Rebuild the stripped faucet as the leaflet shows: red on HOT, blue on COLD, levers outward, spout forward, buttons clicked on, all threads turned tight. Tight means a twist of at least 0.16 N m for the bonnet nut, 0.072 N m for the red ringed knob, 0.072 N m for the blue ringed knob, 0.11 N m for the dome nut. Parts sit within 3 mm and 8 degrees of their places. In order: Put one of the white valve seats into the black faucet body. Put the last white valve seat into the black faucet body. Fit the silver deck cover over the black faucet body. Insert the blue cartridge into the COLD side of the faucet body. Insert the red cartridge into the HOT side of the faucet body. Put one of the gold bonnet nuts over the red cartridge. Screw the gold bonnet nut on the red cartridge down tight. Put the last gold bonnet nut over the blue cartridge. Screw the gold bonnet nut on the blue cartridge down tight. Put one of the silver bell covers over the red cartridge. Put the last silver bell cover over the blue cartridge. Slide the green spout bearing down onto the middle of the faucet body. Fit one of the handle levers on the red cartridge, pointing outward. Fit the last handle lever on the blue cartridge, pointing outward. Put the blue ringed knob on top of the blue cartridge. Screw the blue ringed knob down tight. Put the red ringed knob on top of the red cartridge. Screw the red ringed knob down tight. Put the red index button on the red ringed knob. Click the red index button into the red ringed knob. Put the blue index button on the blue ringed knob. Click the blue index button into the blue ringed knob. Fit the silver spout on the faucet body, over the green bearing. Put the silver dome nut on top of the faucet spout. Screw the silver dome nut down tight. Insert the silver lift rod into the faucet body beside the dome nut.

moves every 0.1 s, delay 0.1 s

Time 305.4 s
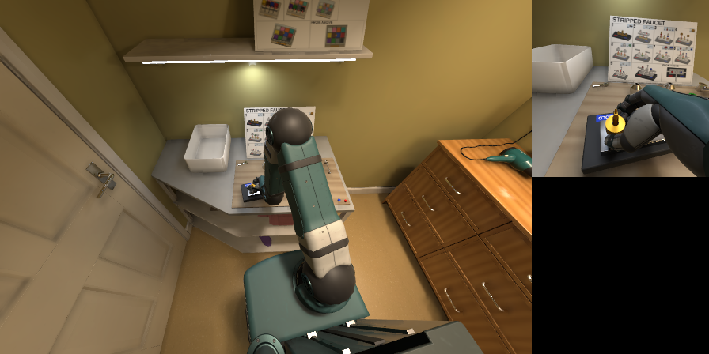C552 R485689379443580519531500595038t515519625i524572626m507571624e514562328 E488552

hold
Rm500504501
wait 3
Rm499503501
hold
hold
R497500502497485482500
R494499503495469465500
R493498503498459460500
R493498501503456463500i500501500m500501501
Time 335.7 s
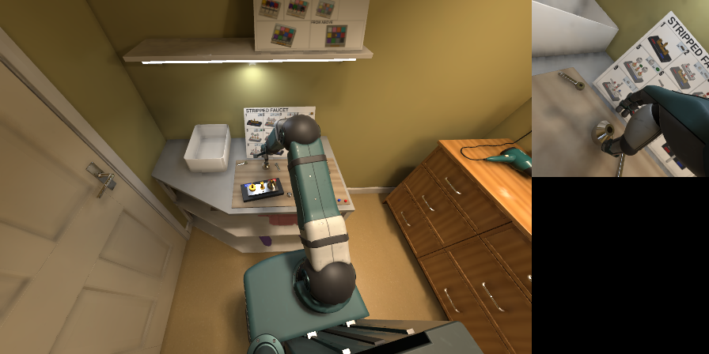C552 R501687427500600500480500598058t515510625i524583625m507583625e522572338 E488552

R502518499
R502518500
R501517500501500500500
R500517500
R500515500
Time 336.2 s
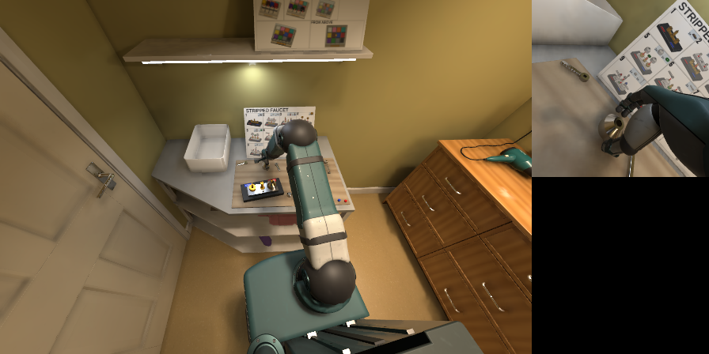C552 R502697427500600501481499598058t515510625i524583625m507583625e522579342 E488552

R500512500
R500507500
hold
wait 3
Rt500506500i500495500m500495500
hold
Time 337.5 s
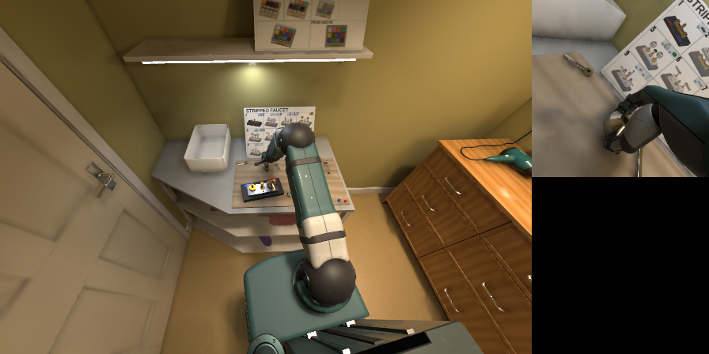C552 R502700427500600501481499598044t515516625i524574626m507575625e522581343 E488552

Rt500500499i500495500m500495500
Rt500503500i500499500m500499500
Rt501508499i500498499m500499499
Rt501511499m500499499
Ri499497499m500498499
R499497497i499495499m500495499
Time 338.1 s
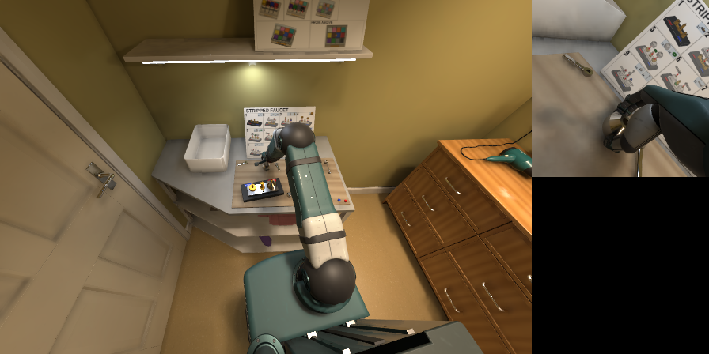C552 R502700427500600501481499598040t515518624i524572625m507573625e522581343 E488552

R496489492500499500500
R491481483500498500500
R485476472500496500500
R481474463500495500500
R481473459500495500500
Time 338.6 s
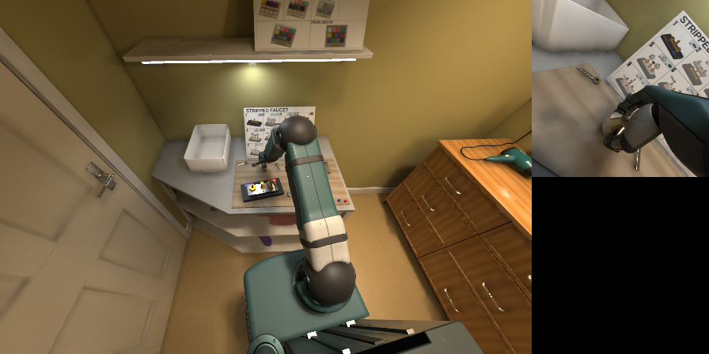C552 R496691416500600501476499597040t515518625i524572625m507573625e520569335 E488552

R482473457499495500500
R483473456499494500500
R484473456499494500500
R485474456499494500500
R487476456499495500500
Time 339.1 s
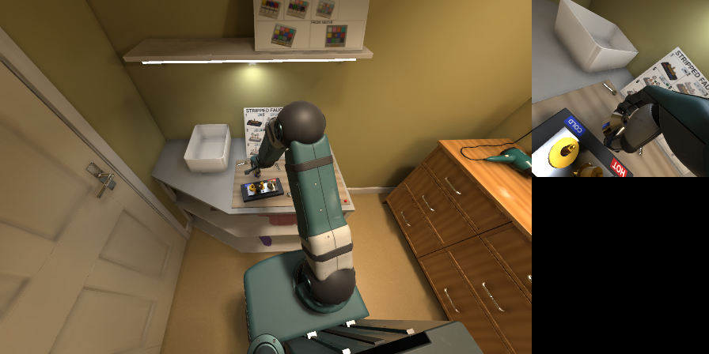C552 R488677393500600501466499594040t515518625i524572625m507573625e518552319 E488552

R489480457499495500500
R491490465499496500500
R495504479499497500500
R497510491
hold
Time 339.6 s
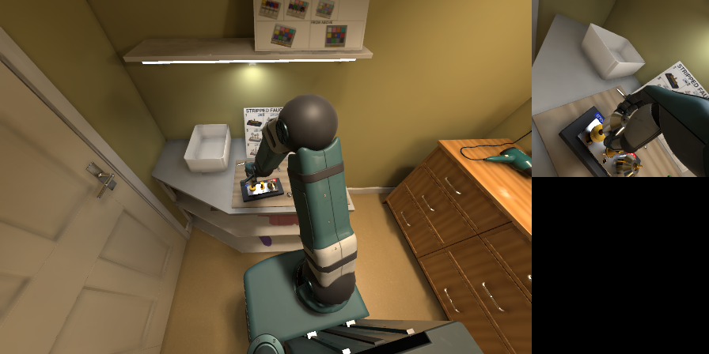C552 R485673379500600501461499592040t515518625i524572625m507573625e518546311 E488552

hold
R500500500
hold
hold
hold
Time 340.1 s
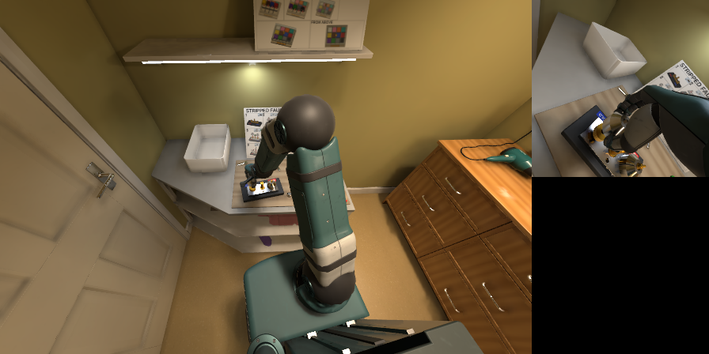C552 R484674379500600500461500592040t515518625i524572625m507573625e517547311 E488552

R499501501501499499500
R499503502501497499500
R499507502501497499500t499509499
R499511502501498499500
R500516501
R500520500
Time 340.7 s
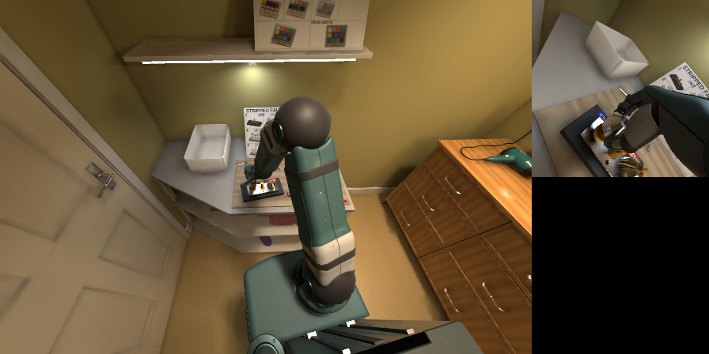C552 R484677380502600502458499591040t515518625i524572625m507573625e516549314 E488552

R500521500
R500521500
R500518500
R500515500
R500508500
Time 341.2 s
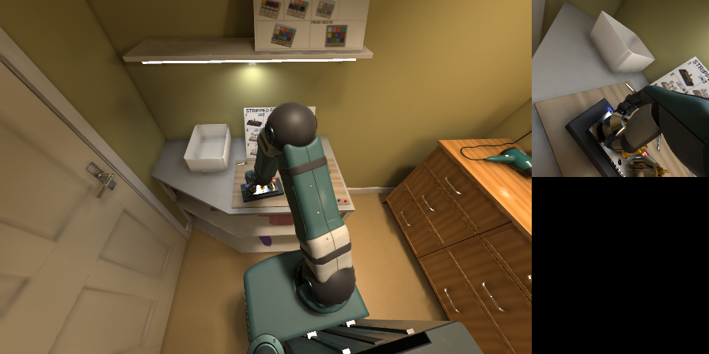C552 R484688380502600502457499590040t514518625i524572625m507573625e513555321 E488552

hold
Rt502509499
hold
hold
Rt500505500i500498500m500498500
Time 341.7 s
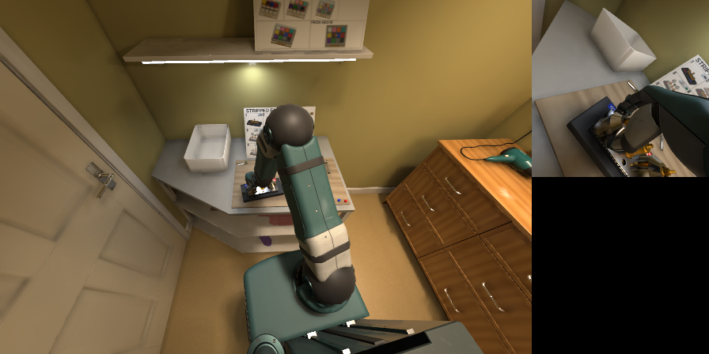C552 R484690380502600502457499590040t515518625i524572625m507573625e512557322 E488552

Rt499500500i500499500m500501500
Rt499498500i500502500m500502500
Rt500496500i500504500m500504500
Rt500494500i500508500m500508500
Rt501496500m500506500
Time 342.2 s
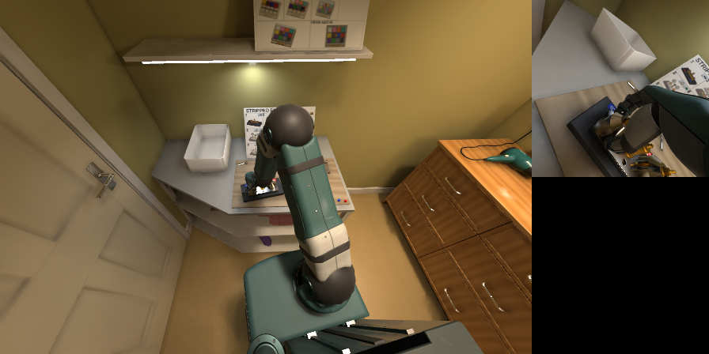C552 R484690380502600502457499590046t514515625i524575625m507576626e513557322 E488552

Rt501499500
hold
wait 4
R500495500
R500484500
R500471500
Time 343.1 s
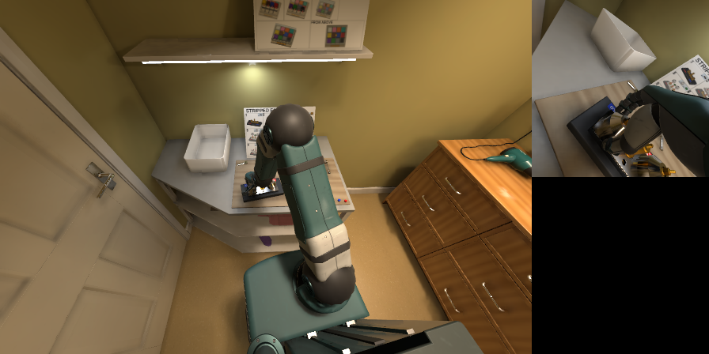C552 R484689380502600502457499590053t515512625i524580625m507581626e513556322 E488552

R501461500
R501461499
R500469500
R500482500
R500493500
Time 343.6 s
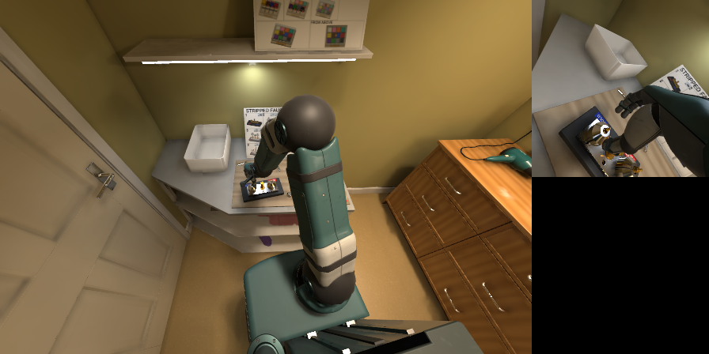C552 R484672380502600502457499590053t515513625i524580625m507581626e518546310 E488552

R500498500
hold
hold
Ri499502501m500499499
Rt500494500i498508501m499489495
Rt500485500i495516500m498471479
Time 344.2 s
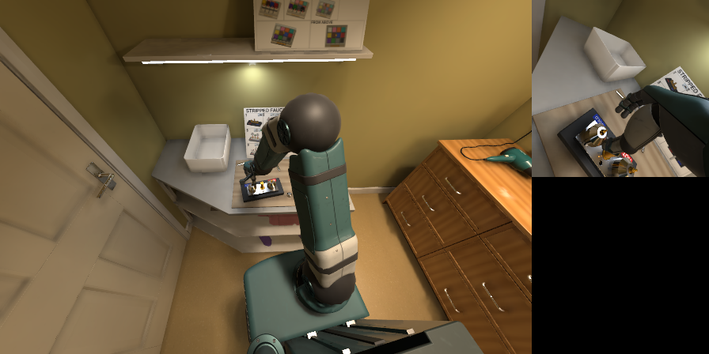C552 R484670380502600502457499590054t515512625i524582626m507580625e518545309 E488552

Rt500479499i494520498m499466461
Rt500481498i493517497m501477458
Ri496509498m501491475
Rm501497491
Rm500500495
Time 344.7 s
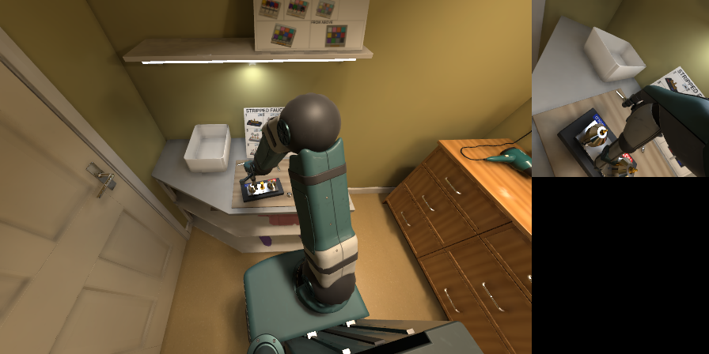C552 R484670380502600502457499590072t515488623i516606624m506543579e518545309 E488552

hold
R503501504500501500500t500511501i499489501m500501497
R509503511500503500500
R518506521500506500500t500513500i500487500
R526508529500508500500t500510496i500487489
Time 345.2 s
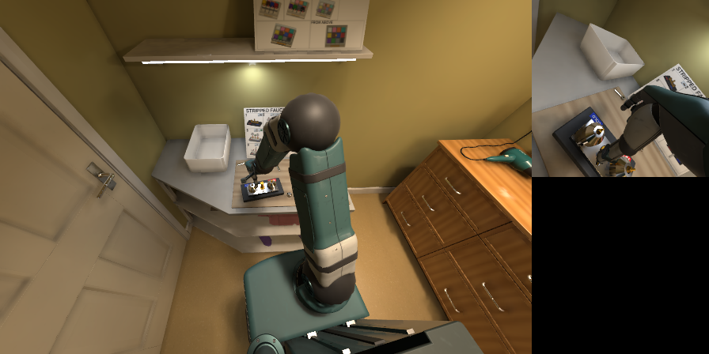C552 R488671384502600502461499592054t515499624i515593625m506544574e519546312 E488552

R533509533500509500500t500512489i500487486
R537509534500510500500t500507492i500496493
R540510533500510500500t500502495i500499495
R541510532500510500500t500502496i500500499
R543510530501510500500t500503499i501496499m500500499
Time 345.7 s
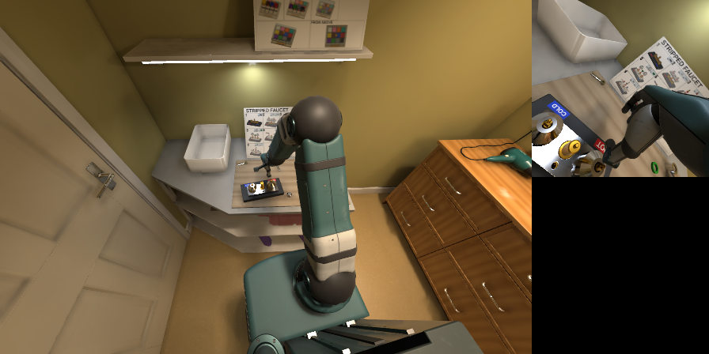C552 R504676399502600500477500597038t515510615i515582613m506544574e524552320 E488552

R544509528501510500500t500502497i500500499m500499500
R545509527500510500500t500501500i500498499
R546509526500510500500t500503500i500497499m500500497
R547509523501510500500t500500497i500501499m500501500
R548509521501509500500t500499498i500502500m500500501
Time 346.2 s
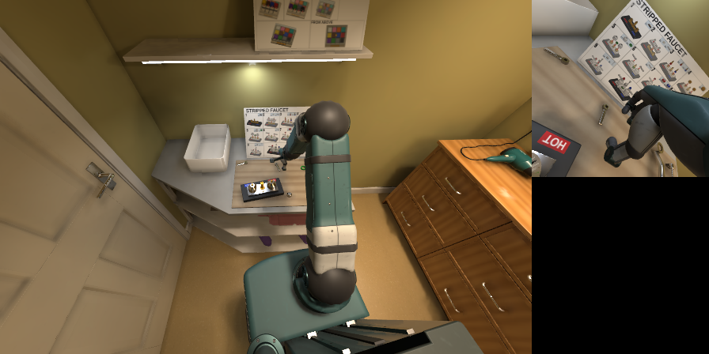C552 R529682415501600500496500600032t515514613i515578611m506544573e535560331 E488552

R549509520500509500500t500499498
R549510518500509500500
R548511516501509500500t500500499
R545513513501508500500
R536515509500506500500
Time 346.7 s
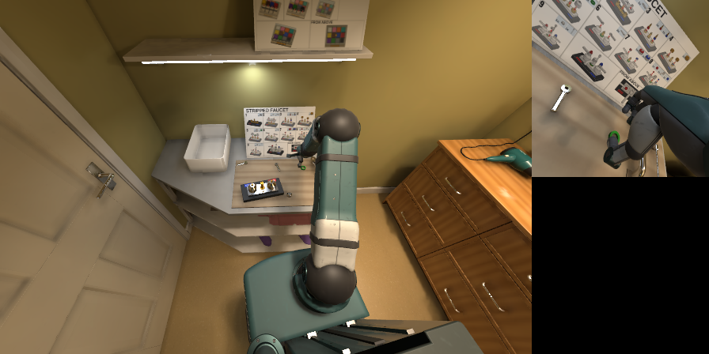C552 R551686423500600500511499599034t515513610i515581611m506543575e544567336 E488552

R522515504500504500500
R510511501
R504506500
hold
hold
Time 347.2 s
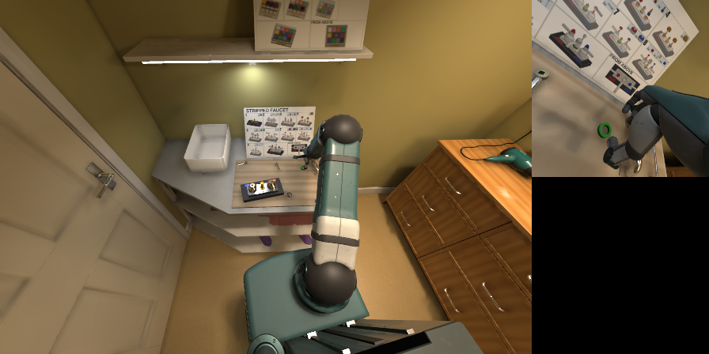C552 R559692425500600500516500599034t515513610i515581611m506543575e549573339 E488552

hold
hold
R500510500t501505496i501495496
R501520500
R501524500
R501523500t500503499i500498499m500500499
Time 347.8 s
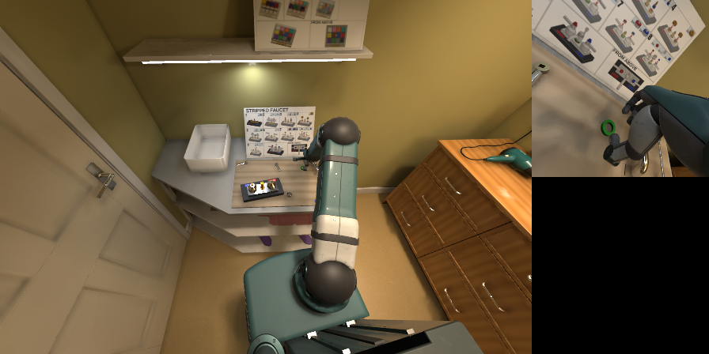C552 R559698425500600500516500599028t516517607i516576608m506543575e549576340 E488552

R500520500t500501500i500499500m500501500
R500517500
R500510499
R500503500
hold
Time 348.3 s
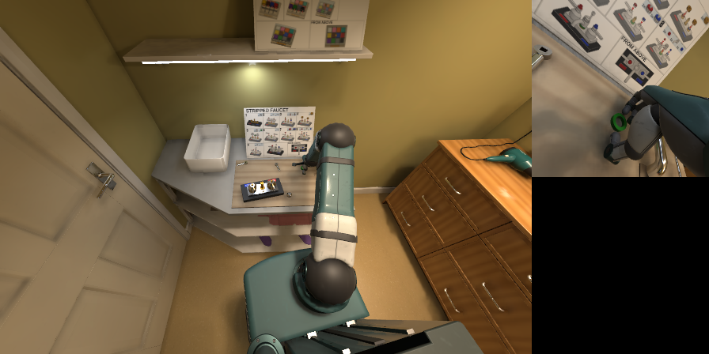C552 R559705425501600501516499599026t516519606i516575607m506544575e550582344 E488552

Ri500501501
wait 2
Rt501504500i501496501
hold
Ri500495500
Rt500502500i500495500
hold
Rt500497501i501496501
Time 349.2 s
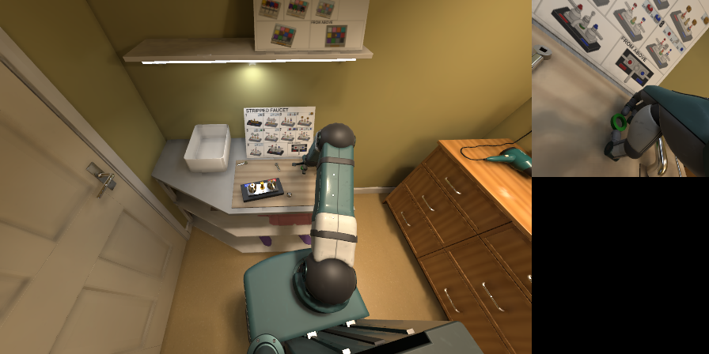C552 R559705425500600501516499599019t517523606i517569607m506544575e550582344 E488552

Ri500496501
Ri500496501
Ri500495500
Ri501495500
Rt500498500i501495500
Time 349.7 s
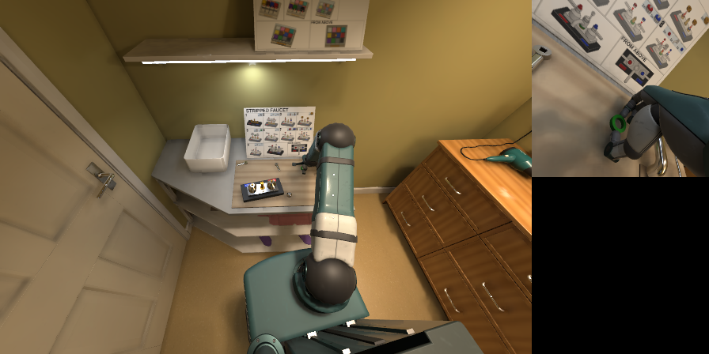C552 R559705425500600501516499599018t517521606i518564607m506544575e550582344 E488552

Rt500501500i500499500
Rt500504499i500499499m500500497
Rt500505499
Rt500504499i500497499m500500497
Rm500500497
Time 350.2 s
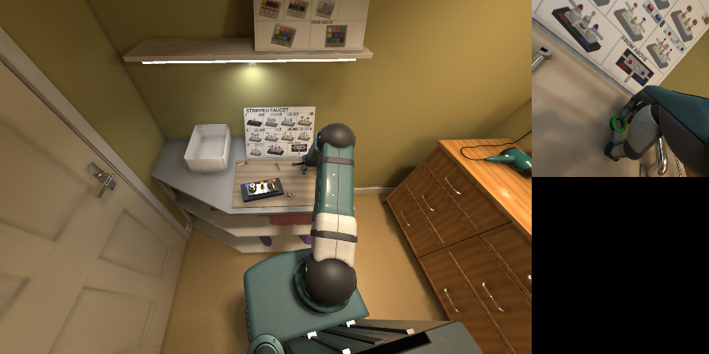C552 R559705425500600501516499599016t517523606i518563607m506544572e550582344 E488552

R500500500
R500496500m500500497
R501492500
R501490500m500500497
R500493500
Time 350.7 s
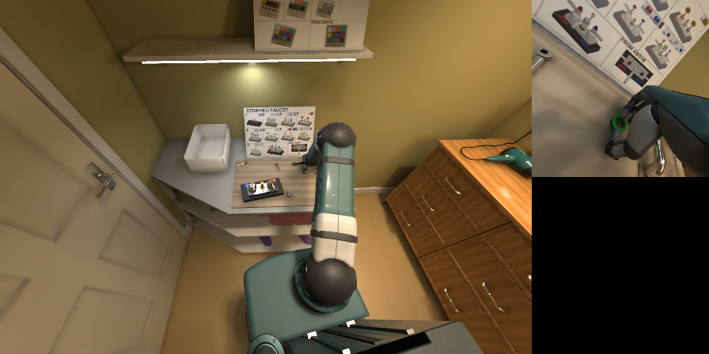C552 R559704425501600500516499599016t517524606i518563608m506544568e549581343 E488552

R500497500m500500497
hold
hold
hold
hold
R494494498i501495498
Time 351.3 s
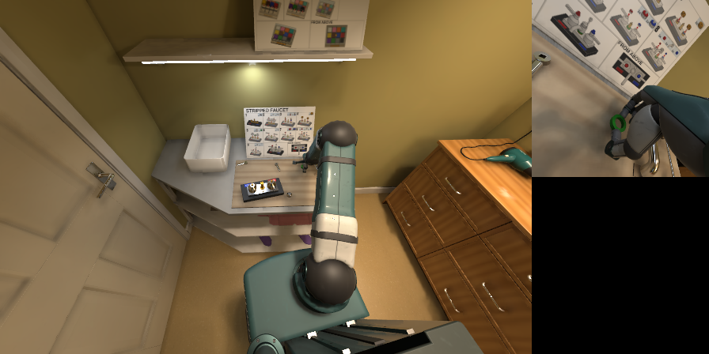C552 R559702425501600500516499599016t517524606i518563608m506544565e549580342 E488552

R485487495500498500500m500501499
R472483489500495500500t500502499
R461483484500493500500m500501499
R455483481500492500500
R454483479499492500500
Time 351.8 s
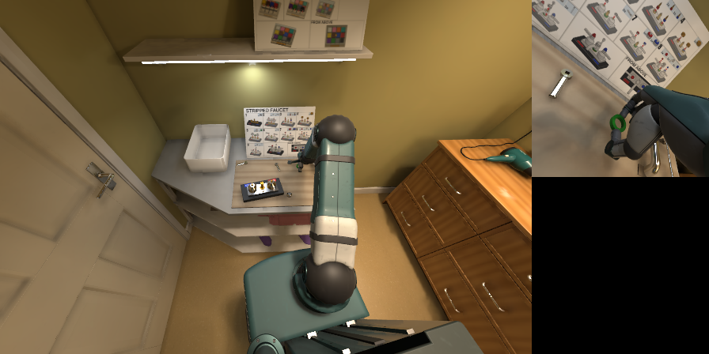C552 R549696421500600501510499599016t517524606i518563608m506545564e544572339 E488552

R454483477499492500500
R454482475500492500500
R455482473500491500500
R456482472499491500500
R458482471499491500500
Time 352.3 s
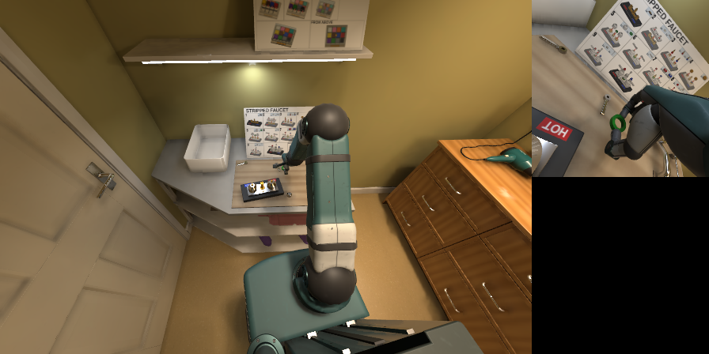C552 R524685407501600501493499600016t517524606i518563608m506545563e532558329 E488552

R459482469499491500500
R461482467500491501500
R462484466500491501500
R465490466499491500500
R470497469499492500500
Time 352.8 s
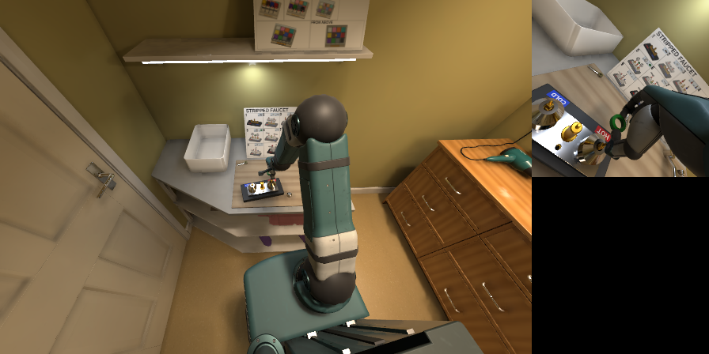C552 R504677390500600501477499597016t517524606i518563608m506545563e524549317 E488552

R480507480
R490514491500498501500
R497512497
R499505499
hold
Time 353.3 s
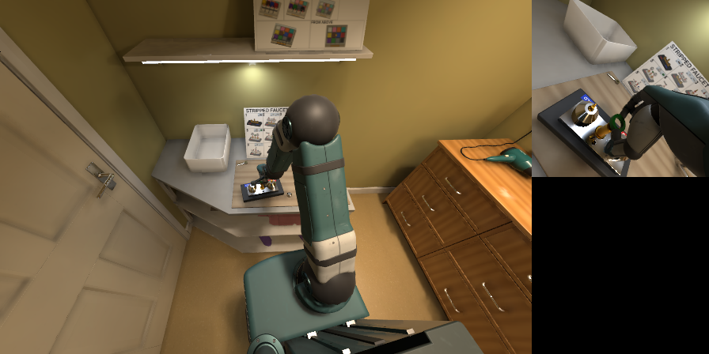C552 R497680383500600501471499596016t517524606i518563608m506545563e521550317 E488552

hold
hold
R500500500500499499500
R500500500501497498500
R499501501501496498500
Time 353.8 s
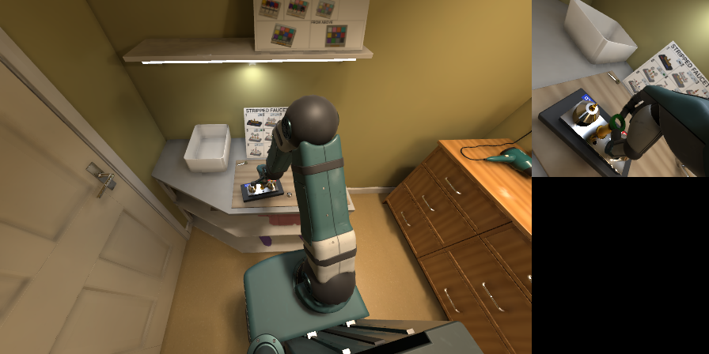C552 R497680383501600501470499595016t517524606i518563608m506545563e521550317 E488552

R499502500501496498500
R500501500501496498500
R500501500502497498500
R500504500502497498500
R500508500
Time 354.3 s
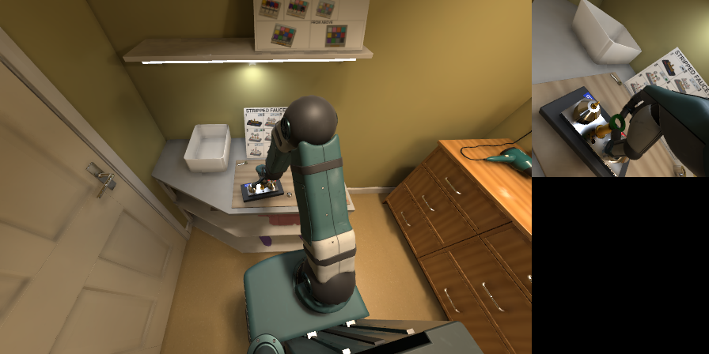C552 R497681383505600504463498593016t517524606i518563608m506545563e520551318 E488552

R500511500500499499500
R500511500
R500507500
hold
hold
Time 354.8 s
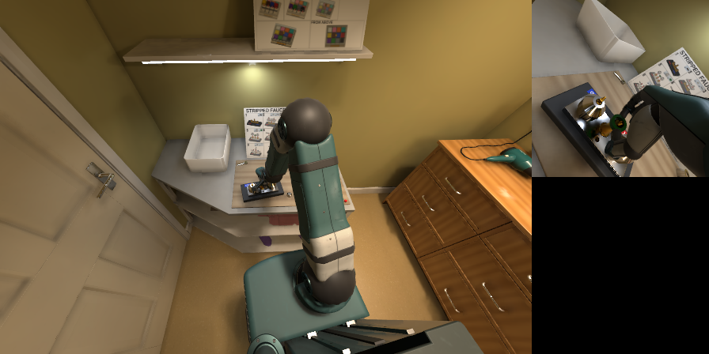C552 R497685383506600504462498592016t517524606i518563608m506545563e520553321 E488552

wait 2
Rt500501500i500497499
Rt501500500i500499500
Rt500498500i500502500
Rt499495501i499504500
Rt498492501i499512500m500499503
Ri499511500m500498506
Rt500499500i499507500m500498507
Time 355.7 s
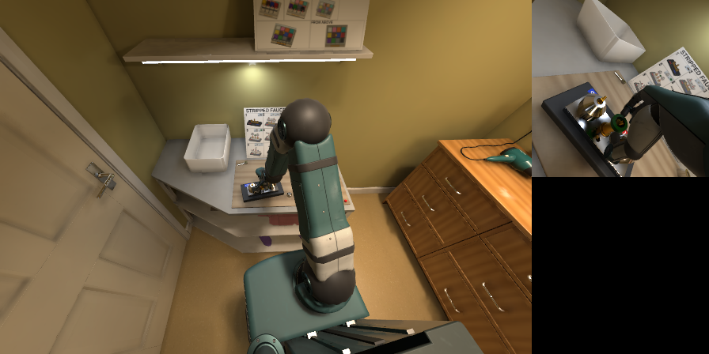C552 R497685383506600504462498592026t516517607i517572608m506545565e520553321 E488552

Rt501502499m500500506
Rm500500505
hold
R500496500
R500490500
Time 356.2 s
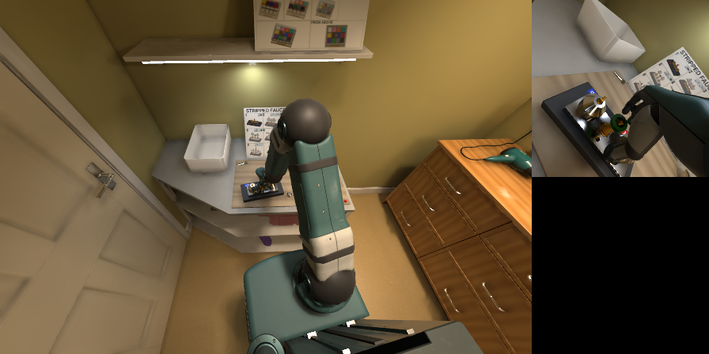C552 R497685383506600504462498592027t517518606i516576608m506543574e520553321 E488552

R500487500
R500486500
R500490500
hold
hold
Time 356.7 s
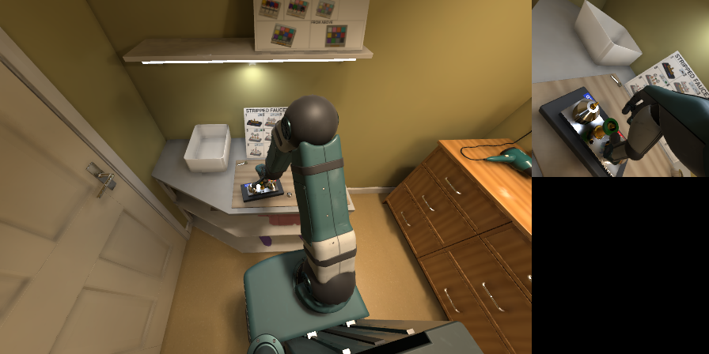C552 R497679384506600504462498592027t517518606i516576608m506543574e521549317 E488552

R500500500
hold
Rt500500501i500501502m500500501
Rt501496508i500507510m499501512
Rt501487515i502518516m499514534
Rt499476515i505525513m499544547
Rt500475509i507520506m501558537
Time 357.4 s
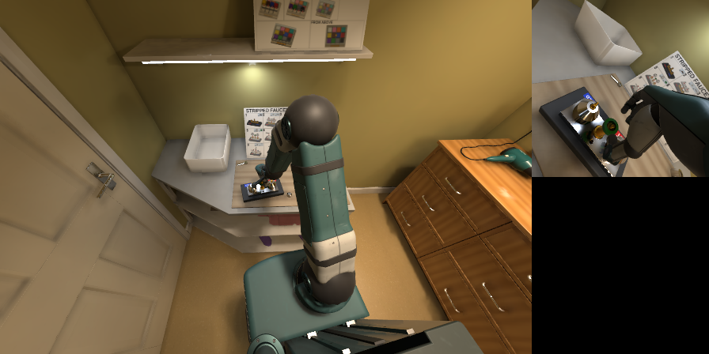C552 R497679383506600504462498592037t518513615i516585619m505545589e521549317 E488552

Rt499484502i504507501m501546516
Rt499493500i503503500m501525502
Rt498497499
hold
hold
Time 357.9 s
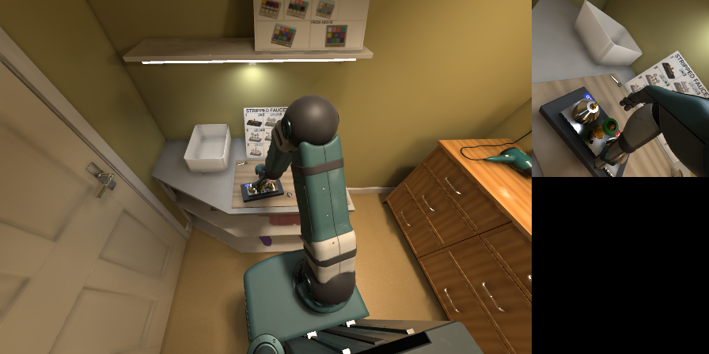C552 R497679383506600504462498592096t516488623i523605624m506605626e521549317 E488552

R500499499500501501500t500512501i500486501m500490499
R500498499500502502500t500514502i500485501m500489500
R500497499500502502500t500513501i500487500m500489500
R500498499500502502500t500507499i501489500m500488500
R500498498500502502500t500505498i501488500m500488500
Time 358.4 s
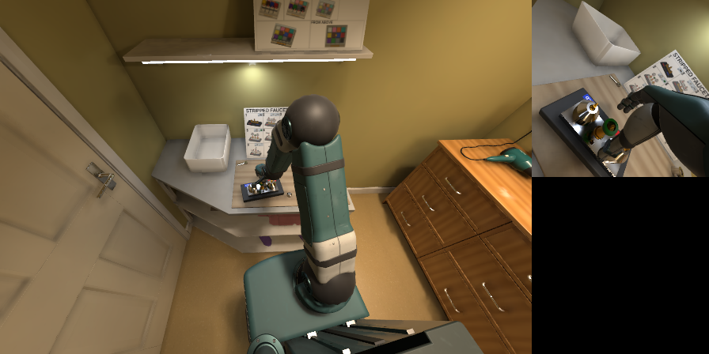C552 R497679383504600504464497593074t515503625i523590625m506594626e521549316 E488552

R499497498499502502500t500509500i500488500m500488500
R499497499499502502500t500512500i500488500m500488500
R500498499500503502500t500511500i500488500m500488500
R500498499500502502500t500510500i500488500m500488500
R500498499500502501500t500510500m500488500
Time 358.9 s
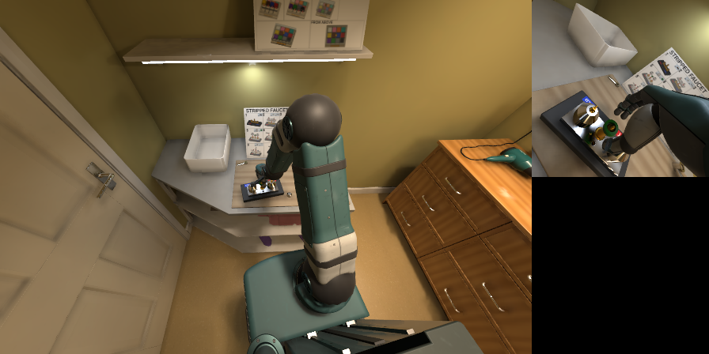C552 R497678382501600503468497595045t515514624i524572626m506576626e521548315 E488552

Rt500510500i500494500m500489500
Rt500511500i500496500m500494500
R500500500500500500500t500504499i500496499m500497499
Rt502521493i498488496m500489495
Rt500505499i499497499m500497499
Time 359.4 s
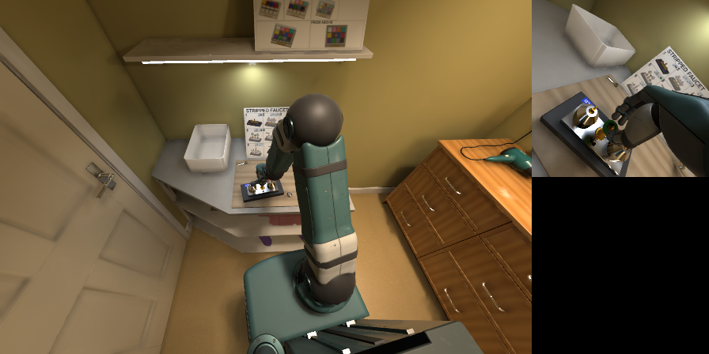C552 R496677382499600503470497595018t515529624i524561625m506562625e522548315 E488552

Rt502517495i499493498m500492497
Rt499494503i501506502m500505502
Rt500502500i500500501m500499500
Rt499491504i501506502m500506503
Rt499494502
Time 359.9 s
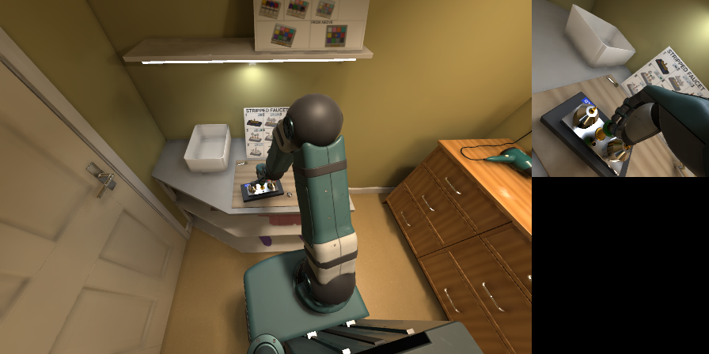C552 R496677382499600503470497595004t516538622i523558625m506557624e522548315 E488552

hold
hold
hold
R500504499
R500508499
